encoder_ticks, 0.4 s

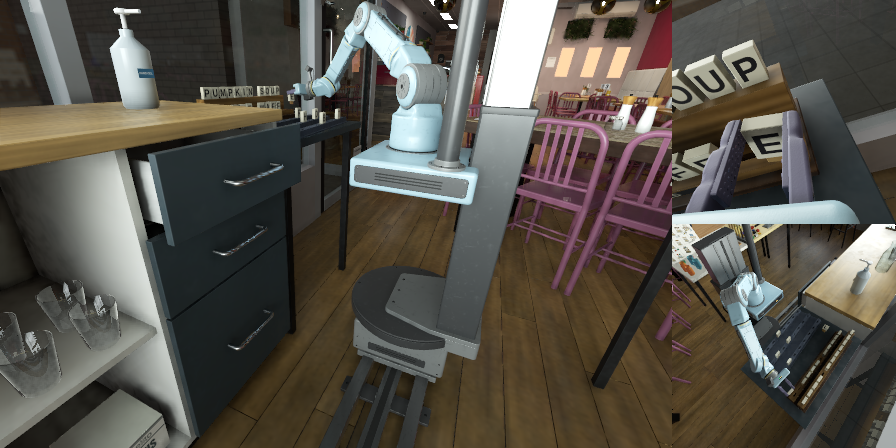R joints 46 55 12 83 -39 -46 -139, 716 -388 912, 97 -9 -21, -11 -99 -9, 31. Torso joints 453. Base. Camera -127 988 982, 37 -83 -42, -91 -42 3
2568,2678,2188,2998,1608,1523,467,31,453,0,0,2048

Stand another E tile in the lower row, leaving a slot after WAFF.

2571,2738,2209,2939,1593,1427,434,21,453,0,0,2048
